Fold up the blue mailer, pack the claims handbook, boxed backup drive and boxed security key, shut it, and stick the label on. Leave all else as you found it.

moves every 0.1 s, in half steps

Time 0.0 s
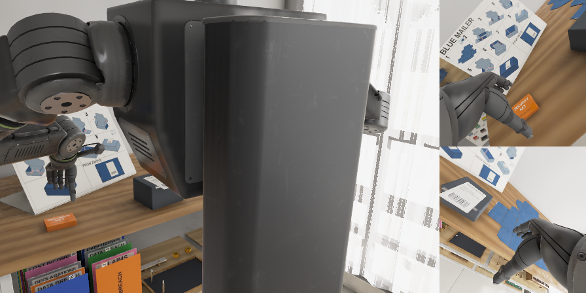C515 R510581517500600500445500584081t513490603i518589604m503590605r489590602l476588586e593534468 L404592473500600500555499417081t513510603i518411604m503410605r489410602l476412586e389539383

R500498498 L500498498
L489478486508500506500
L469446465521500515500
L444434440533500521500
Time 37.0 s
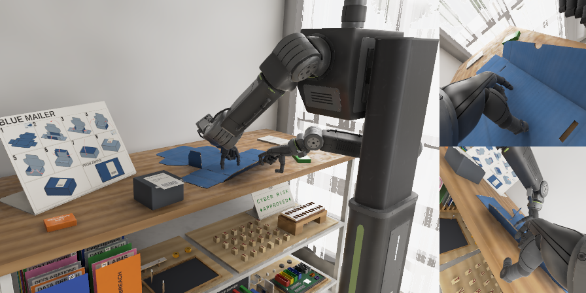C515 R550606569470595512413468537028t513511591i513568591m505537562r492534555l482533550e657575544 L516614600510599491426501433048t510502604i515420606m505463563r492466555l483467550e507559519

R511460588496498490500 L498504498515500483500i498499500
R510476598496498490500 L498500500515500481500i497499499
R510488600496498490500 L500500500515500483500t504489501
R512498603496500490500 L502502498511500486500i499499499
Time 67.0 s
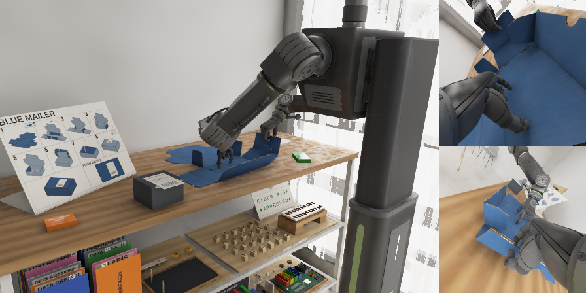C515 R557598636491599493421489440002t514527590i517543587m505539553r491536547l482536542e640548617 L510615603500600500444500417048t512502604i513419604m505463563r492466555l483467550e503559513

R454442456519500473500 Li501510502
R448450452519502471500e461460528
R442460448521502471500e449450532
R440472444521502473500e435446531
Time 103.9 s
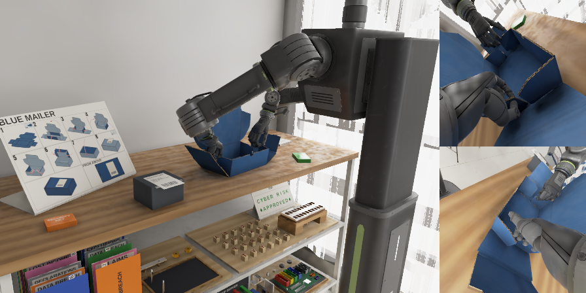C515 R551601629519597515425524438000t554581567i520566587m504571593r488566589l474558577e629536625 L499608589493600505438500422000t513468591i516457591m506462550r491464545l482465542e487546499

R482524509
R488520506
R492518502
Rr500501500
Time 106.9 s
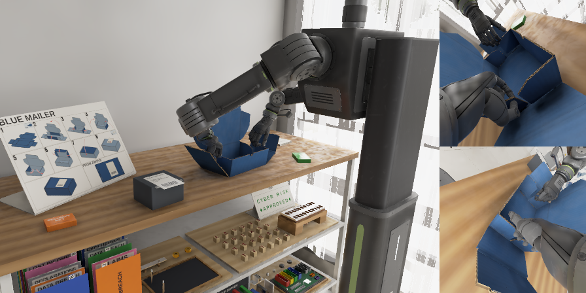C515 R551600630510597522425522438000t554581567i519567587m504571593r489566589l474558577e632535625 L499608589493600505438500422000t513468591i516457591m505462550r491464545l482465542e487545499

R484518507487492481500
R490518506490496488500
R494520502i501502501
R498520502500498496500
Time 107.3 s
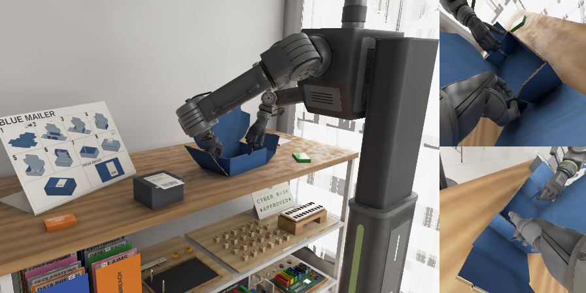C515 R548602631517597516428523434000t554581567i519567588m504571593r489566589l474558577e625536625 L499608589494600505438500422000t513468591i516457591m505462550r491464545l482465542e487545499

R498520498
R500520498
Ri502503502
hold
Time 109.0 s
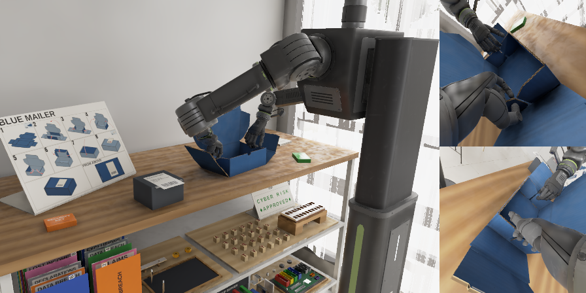C515 R548602631516598515428521434000t554581567i520566588m504571593r489566589l474558577e624536624 L499607588495600503438500422008t514476591i515448591m506463556r491466551l482467545e486545499

Ri501507503 L506434490502496496500t500508499i499491500r500501507
Ri501507503 L506408488506490494500t500503500i499496500m500500504r500500504l500500501
L501390480510480488500t499507501i499493500l501500502
L489382468515472483500t500503500i500497500
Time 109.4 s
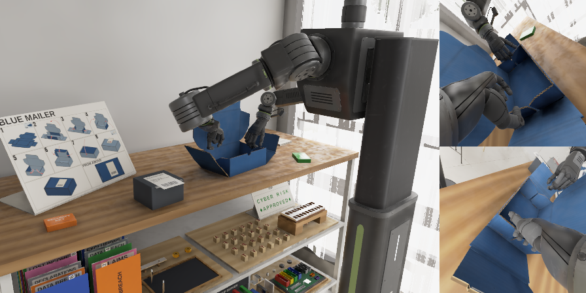C515 R548602631515598515428521434000t554581567i519567589m504571593r489567589l474558577e625536624 L499591585498600508444505417018t514482591i514440591m505463563r492466556l482467548e483540493

Ri501507502r499501501 L470388449517468479500t499507500i499492500
L455404434519468479500t500502499i500497500l500500501
L456436440515474483500t499505500i499494500l500500501
Rr499500502 L468464459508484488500
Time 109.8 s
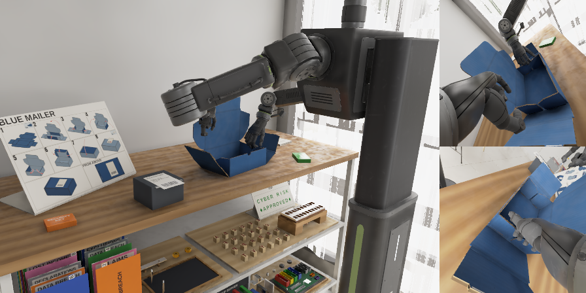C515 R548602631515598515428521434000t554581567i519567589m504571593r489567589l474558577e625536624 L493576576507598518461519410026t513487590i513434591m505463563r492466556l482466549e480533476

hold
hold
Ll500501501
hold
hold
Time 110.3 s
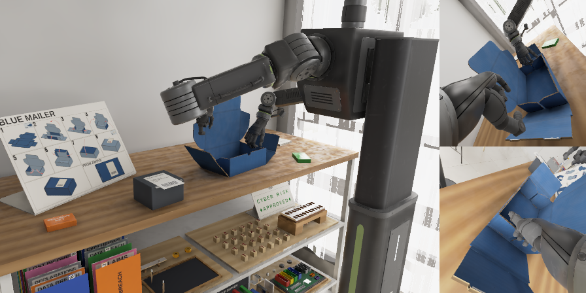C515 R548602631515598515428521434000t554581567i519567588m504571593r489565589l474558577e625536624 L492575575508598518463520409028t513489591i513432591m505463563r492466556l482467550e480531473

hold
hold
Rr500503501 L500500498
hold
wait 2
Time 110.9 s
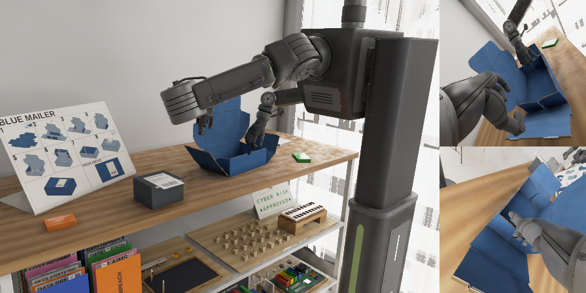C515 R548602631515598515428521434000t554581567i519567588m504571593r489566589l474558577e625536624 L492575574508598518463520409028t513489591i513432591m505463563r492466556l482467550e480531472

Ri501506502r499502501
Lt500501501i500499502m500500501
Lt501504507i500494508m499499511r500500503l501500501
Lt501511512i502486513m498489529r499499522l502503512
Rr499501501 Lt501517511i503482510m498463539r497476543l499490534
Lt499517506i504486504m499455531r498449542l494463539
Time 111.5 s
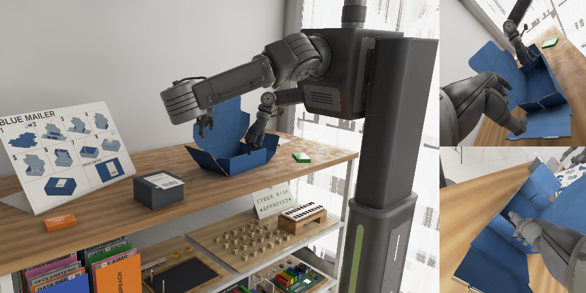C515 R548602631515598515428521434000t554581567i519567588m504571593r489566589l474558577e625536624 L492575574508598518463520409051t514499602i514418604m504454591r491465578l484470564e480531472

Lt500511502i504493501m500460515r499450525l492446524
Lt499505500m500477502l495457505
Lt500502500m500489500r500485498l499477495
Ll501492497
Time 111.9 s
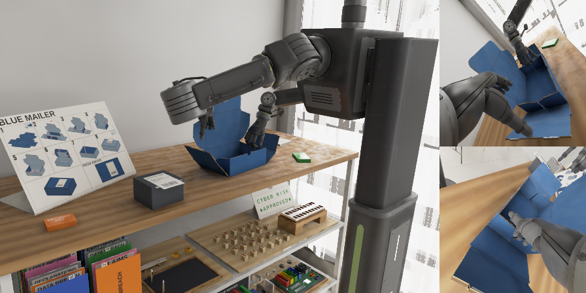C515 R548602631515598515428521434000t554581567i519567588m504571593r489566589l474558577e625536624 L492575574508598518463520409081t513510603i518411604m503412605r490415603l476418588e480531473

L494496494502498500500t500499500i500501501m500499500r500497499l501498499
L479482471504496498500m500501500l500499500
Rr498501501 L462472448506494498500t500497501i500503501m500503500r500502500
L447484428508492496500
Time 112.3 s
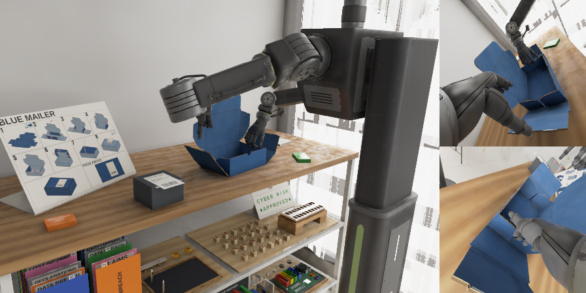C515 R548602631515598515428521433000t554581567i519567588m504571593r489566589l474558577e625536624 L489572570508597521465522409081t513509604i518413605m503412605r490412602l476414587e480528468

L441508420508492496500t500497501i500502500m500503500r500503500
Rr499501501 L441534422510492496500t500494501i500499500m500499500l500501501
L445554430508492498500t500499500i500497499m500500499r500501500l500501500
L458576444508492498500t499499500i500499499m500499500r500502500l500502501e513498472
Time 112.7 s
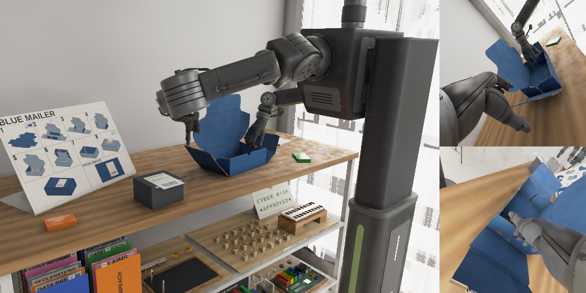C515 R548602631515598515428521434000t554581567i519570588m504571593r489565589l474558577e625536624 L479576557509596527470529409077t513504605i518416606m503413605r490415602l476415588e483523456

Ri501503503 L472590461508492498500t500496501m500502500r500504500l500503502
Ri501502503 L487602479508492498500t500497500m500504500r500503500l500499499
Ri501501503 L502596498510494498500i500499499m500505500r500502500l500501501
L525570523514496497500i500498499m500504500l500501501
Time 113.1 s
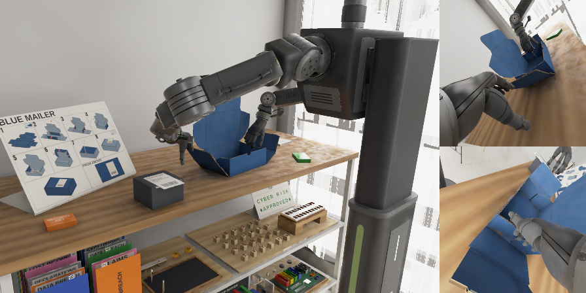C515 R547602631515598515428521434000t554581567i519570589m504571593r489565589l474558577e625536624 L475592552510594533474534410071t513501605i518420607m503417605r490418602l477417589e486529455

Ri501500501 L542538542520498495500i500497498
Ri501499501r499502502 L552514554522500495500i500497498
L552502556522500495500i500497498
Ri501499501 L550494556520502495500t500497500i500494498m500501500
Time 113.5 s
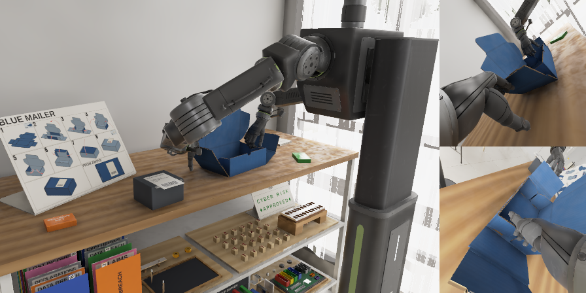C515 R547602631515598515428521434000t554581567i519570589m504571593r489565589l474558577e625536624 L483597561513589544476546414069t513502605i517421607m503419605r490418602l477420590e489539458

Ri501498501r499503502 L550488554518504495500t500489501i500498500m500503500
L550484556518506495500t500482500i500502500m500505500e511536526
L550488556518508495500t500504500i500495499m500499500e513538531
Ri501499501 L550496558520510495500i501499498
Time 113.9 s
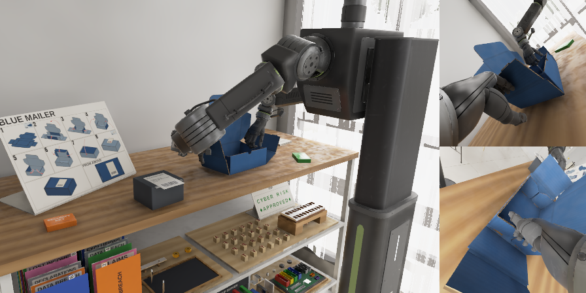C515 R547602631515598515428522434000t554581567i519566588m504571593r489565589l474558577e625536624 L491594570517583553475556421054t513490605i517423607m503423605r490418602l477420590e492546462

Rr499503501 L548502558520512493500t500512499i501495497r500501500
L548510558520512493500i501496497
Ri502503502r499504501 L546516556516514495500t500500499i501497499m500499500r500502500l500501500
Ri502505502 L548532558510516496500i501502501m501500500l501500500
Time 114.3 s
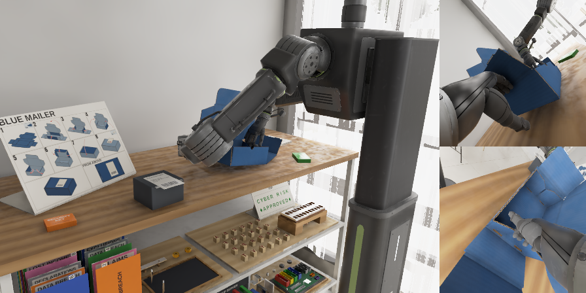C515 R547602631515598516428522434000t554581567i519563587m504571593r489565588l474558577e625536624 L498594579525574562473567431069t513501605i516419604m502421606r490419602l477420590e497556469

L546538558500518500500t500497500i502505501m501503500r500504500l500502501
Ri501507503r499504502 L536532547486516507500t500495501i502506501m501501500
Ri500504501r500502501 L519520531473514515500t500490501i501508501m500502500r500505500l500503501e458466542
Ri499500499r501498499 L508510510467512519500t500484500i500509500m500504499e443446534
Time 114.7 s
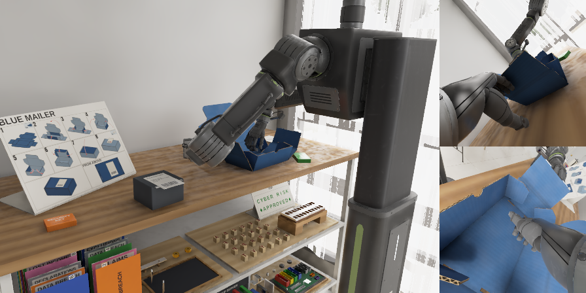C515 R548605632517597516429524434000t554581567i521570590m504571593r488569590l474558577e624537624 L505600588529578556465563431060t513496605i518425606m503423606r490423602l477422591e497558479

Ri498498498 L504506502465512521500t500488500m500503500r500505500l500504501
L502506502465512521500t500503500i500499500m500502500r500503500
L498508506465512521500t500503500i500501500m500505501r500505500l500505500
L498510506465512521500m500505500r500504500
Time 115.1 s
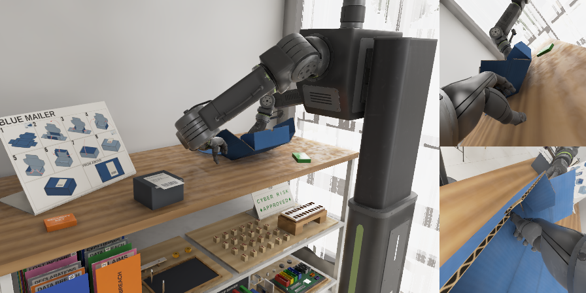C515 R548605631518597517429524434000t554581567i519568588m504571593r489566589l474558577e624537624 L505602588522590537453543423050t513490605i517429606m503427606r490428602l477427592e488549485

L498510504465512521500i500503500m500505500r500505500l500505500
L498508502465512523500t500497500i500504500m500505500r500504500
L498508502467510523500i500505500m500505500r500505500l500505500
L498508502467510523500t499496500i500505500m500505500r500504500
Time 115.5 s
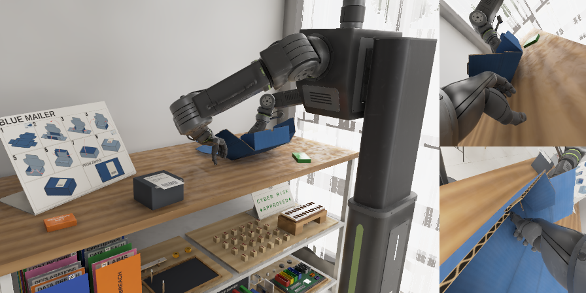C515 R548605631518597517429524434000t554581567i519568588m504571593r489566589l474558577e624536624 L504605588512598516444520420042t513488605i517434606m503433606r490434602l477432592e484541494

L498508500471510521500i500506500m500506500r500505500l500505500e490468552
L498506496477510517500t500496500m500505500r500505500l500504500e494476540
L496506492483508513500t500495500i500506500m500506500r500505500l500505500
L498506490490506510500t500494500r500504500l500504500
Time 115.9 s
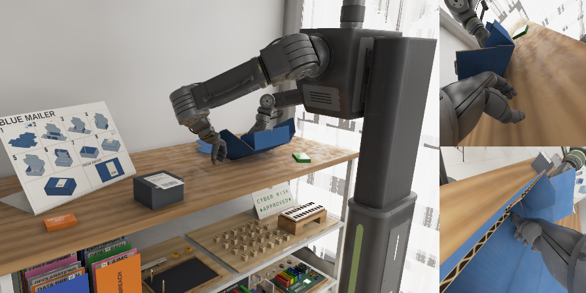C515 R548605631518597517429524434000t554581567i519568588m504571593r489566589l474558577e624536624 L503606587501600501438502422031t513484605i517440606m503440606r490440602l477438592e482537500

L498510488496506504500t500494500i500505500m500505500r500505500l500505500
L496518488506508494500t500494500
L496526490514508489500t500493498i500504499m500502499r500505500l500505500
L496526492517506487500t500498500i500502500m500501500r500501500l500501500
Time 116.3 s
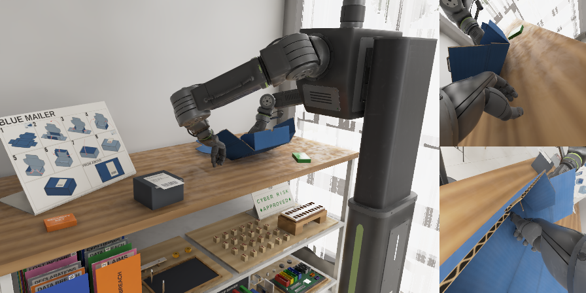C515 R548605631518597517429524434000t554581567i519568588m504571593r489566589l474558577e624536624 L502609586503600502435504424019t513477605i517445605m503444605r490445602l477443592e483539500

L496518494512502490500t500497499r500502500l500502500
Lt501492498i500504499m500503499
Lt500498500i500501500m500503500
L502500498502500500500t500495499i500504499m500502499
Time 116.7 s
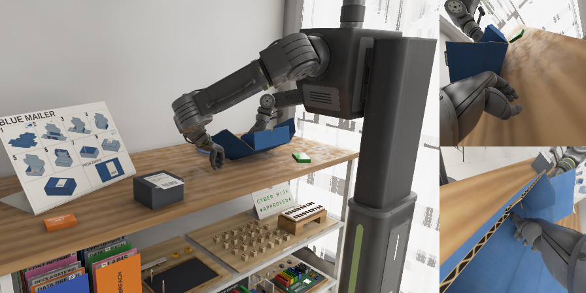C515 R548605631518597517429524434000t554581567i519568588m504571593r489566589l474558577e624536624 L502611585507599508434510425011t513471603i517449605m503447605r490447602l477445592e484542498

Lt499504501i500499500m500500501l500501500
Lt500501500i501500500r500503500l500503500
L500498498t500495499i500502500m500502500
Lt500499501i500501501m500503500
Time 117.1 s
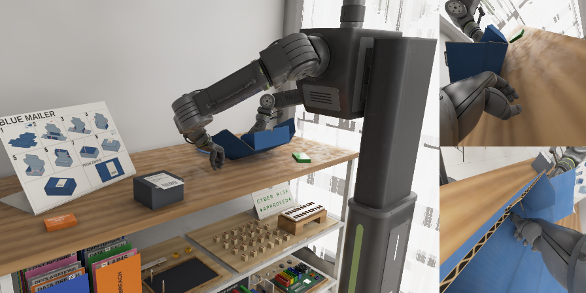C515 R548605631518597517429524434000t554581567i519568588m504571593r489566589l474558577e624536624 L502611585507599508434511426011t513472604i518449605m503447606r490449602l477447592e484542497

Lt500496499i500502499m500502499
Lt500503501i500500501m500501500
Lt500498500i500502500m500501500r500502500l500502500
Lt500503501i500499501m500500501r500501500l500501500
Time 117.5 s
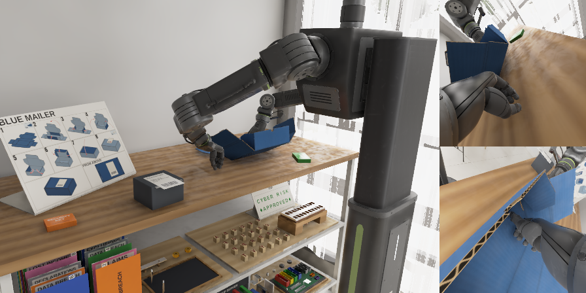C515 R548605631518597517429524434000t554581567i519568588m504571593r489566589l474558577e624536624 L502611585507599508434511426007t513470604i518451606m503450605r490450602l477449592e484542497

Lt500499500i500502499m500501500r500502500l500502500
Lt501492497i500506498m500503499
L500500496t500497500i500504500m500504500r500503500l500503500
Lt500497501i500503501m500505500r500505500l500505500
Li500503501m500504501r500505500l500505500
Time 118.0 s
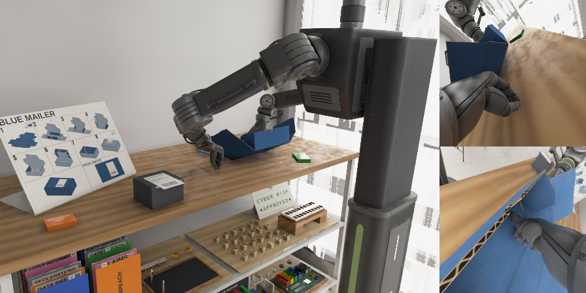C515 R548605631518597517429524434000t554581567i519568588m504571593r489566589l474558577e624536624 L502612585507599508434511426000t513467604i518454605m503453605r490453602l476452592e484542497

Lt500497501i500504500m500505500r500504500l501504500
Lt500497499i500504499m500502499
Lt501489496i499507497m500504498
Lt501486495i499508497m500504498r500501500
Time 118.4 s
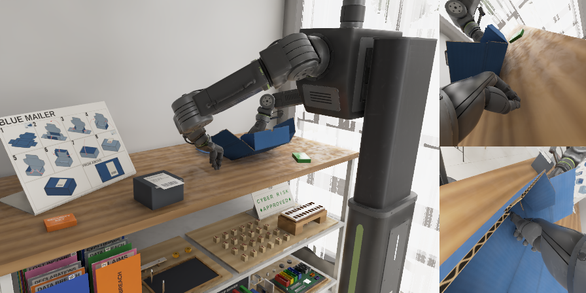C515 R548605631518597517429524434000t554581567i519568588m504571593r489566589l474558577e624536624 L501612585507599508434511426000t512464604i518457606m503458605r490457602l477456592e484542497

Lt500494498i500504499m500502500
Lt501496499i500504499m500501500
hold
Lt501497499i499504499
hold
L502496498t500497499i500502499
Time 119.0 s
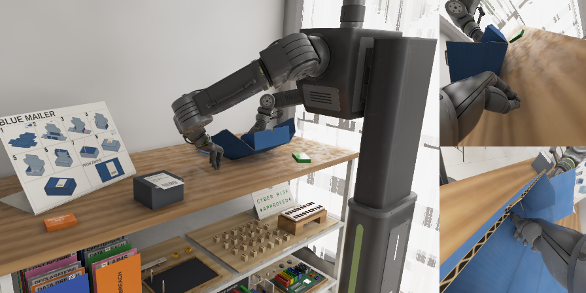C515 R548605631518597517429524434000t554581567i519568588m504571593r489566589l474558577e624536624 L502612585507599508434511426000t512465605i518458606m503458605r490458602l477456592e484542497

L504496496
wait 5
Lt501497499
hold
hold
hold
Lt500496498
hold
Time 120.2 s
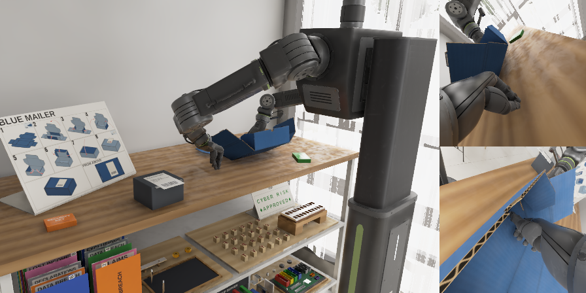C515 R548605631518597517429524434000t554581567i519568588m504571593r489566589l474558577e624536624 L502611584507599508434511426000t512466604i518459605m503459605r490458602l477456592e484542497

hold
Lt501495498
R496500504502500502500 L498486498
R479504517504502508500 L492458494500500504500t500499499i500497500m500498500r500497500l499498500
R465510529508504512500 L484430489502498510500t500503500i501493501m500495500r500495500l500495500
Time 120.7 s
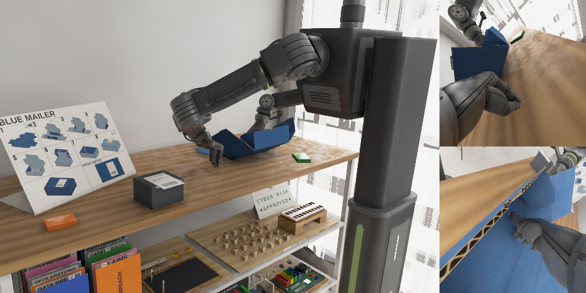C515 R546606633516597518428523435000t554581567i519568588m504571593r489566589l474558577e623537624 L501607584506599508434510425000t512466604i518459605m503458605r490457602l477455592e483541496

R455516534509506516500 L478414489504498512500t500508500i501489501m500492501r500490500l500494500
R449520532511508516500 L474410491504498512500t500504500i501492500m500495500r500495500e473446477
R445522526511508518500 L470410493502498512500t500508501i500490500m500492501r500492500l500494500
R447524520511508516500 L468410497502498512500t501503500i499496499m500496500r500498500
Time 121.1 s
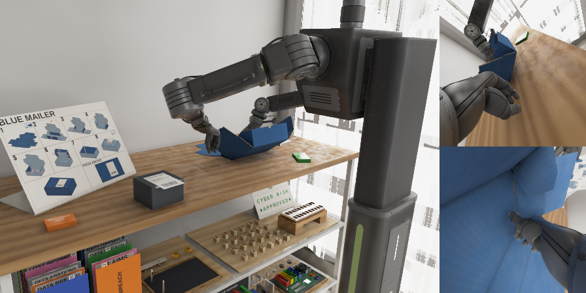C515 R537609639508597523423520439000t554581567i519568588m504571593r489566589l474558577e617539622 L496592583498599510435506425012t512473604i519448606m503450605r490448602l477448592e479531491

R450524510509506516500 L464414501502498510500t501507500i499492500m500492500r500493500l500493500
R456520500508504512500e463508483 L458416504504498510500t501503500i500497500m500496500r500497500l500496500
R464512489506502508500 L454420506502498512500t500506500i500493500m500493500r500493500l500492500
R469504479 L450422510502498512500t500503500i500497499m500497500r500497500l500496500
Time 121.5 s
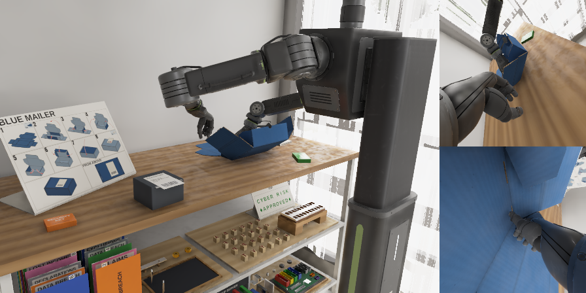C515 R529613639502596526421518442000t554581567i519568588m504571593r489566589l474558577e611541619 L488578584491599512435503424023t512479604i518443606m503443605r490442602l477441592e476524489

R471500471 L445426514502498512500t500506500i500494500m500493500r500493500l500493500
R467498465 L447438516504498510500t500503500i500498500m500497500r500497500l500497500
R462498460 L459460512502498508500t500504500i500496500m500495500r500496500l500496500
R458498458 L476482507t500503500m500498500r500498500
